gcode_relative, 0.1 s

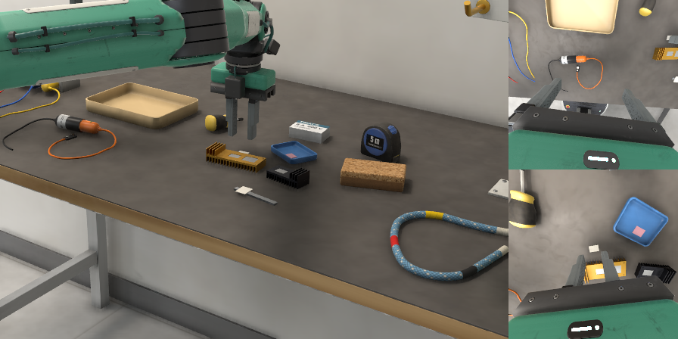R 777 -228 867, 0 0 -100, 23 -97 0, 29. L 655 15 1045, 0 0 -100, 0 -100 0, 110. Camera -388 -1148 1435, 73 56 -40, 62 -79 3

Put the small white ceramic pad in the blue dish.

T1 G91 G1 X0.1 Y-0.4 Z-7.1
